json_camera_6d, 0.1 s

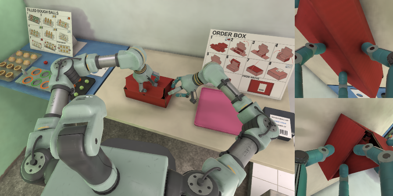R 137 -34 949, -57 31 76, -73 -62 -29, 40, tips 0 -28 146, 24 14 146, -24 14 147. L 1 -80 949, 21 33 92, -32 91 -25, 71, tips 0 43 147, 37 -23 147, -36 -23 147. Base. Camera 1593, -8 -65 -76
{"right": {"position": [0.137, -0.034, 0.949], "rotation": [-0.382, 0.723, -0.576, -0.729, -0.619, -0.293], "gripper": 0.040, "thumb": [0.000, -0.028, 0.146], "index": [0.024, 0.014, 0.146], "middle": [-0.024, 0.014, 0.147]}, "left": {"position": [0.001, -0.080, 0.949], "rotation": [0.924, 0.238, -0.300, -0.318, 0.913, -0.254], "gripper": 0.071, "thumb": [0.000, 0.043, 0.147], "index": [0.037, -0.023, 0.147], "middle": [-0.036, -0.023, 0.147]}, "base": [0.000, 0.000, 0.000]}

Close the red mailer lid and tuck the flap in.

{"right": {"position": [0.134, -0.042, 0.966], "rotation": [-0.387, 0.722, -0.574, -0.728, -0.621, -0.291], "gripper": 0.040, "thumb": [0.000, -0.028, 0.146], "index": [0.025, 0.015, 0.147], "middle": [-0.024, 0.014, 0.147]}, "left": {"position": [0.001, -0.074, 0.955], "rotation": [0.924, 0.235, -0.301, -0.320, 0.907, -0.272], "gripper": 0.056, "thumb": [0.000, 0.040, 0.147], "index": [0.038, -0.017, 0.147], "middle": [-0.039, -0.014, 0.147]}, "base": [0.000, 0.000, 0.000]}
